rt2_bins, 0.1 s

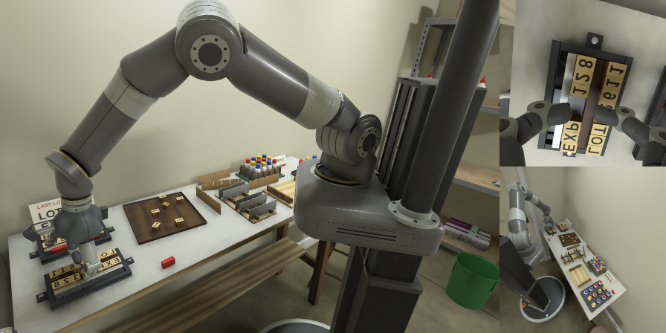R 669 214 48, 10 5 -99, 86 -51 6, 24, tips 0 -25 158, 30 124 157, 0 23 160, -30 124 157. Base. Camera 186 667 571, 15 -91 -39, -98 -18 6

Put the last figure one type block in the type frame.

0 124 114 132 127 127 161 214 128 128 128 128 128 128 128 128 128 128 128 128 128 128 128
